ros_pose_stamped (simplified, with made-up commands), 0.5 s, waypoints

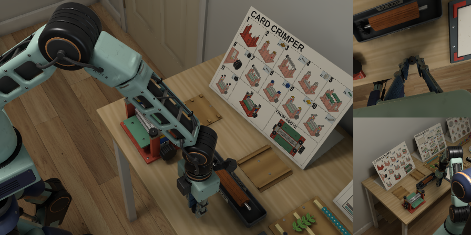R 409 -352 52, 1 -1 -100, -3 -100 0, 23. Base. Camera 63 -766 1104, 35 51 -78, 83 -56 1
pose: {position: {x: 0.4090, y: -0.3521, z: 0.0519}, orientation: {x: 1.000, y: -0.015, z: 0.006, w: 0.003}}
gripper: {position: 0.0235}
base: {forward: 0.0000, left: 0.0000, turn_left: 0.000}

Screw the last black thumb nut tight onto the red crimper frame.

pose: {position: {x: 0.4094, y: -0.2965, z: 0.1448}, orientation: {x: 0.984, y: 0.180, z: 0.003, w: -0.001}}
gripper: {position: 0.0007}
base: {forward: 0.0001, left: -0.0001, turn_left: 0.000}
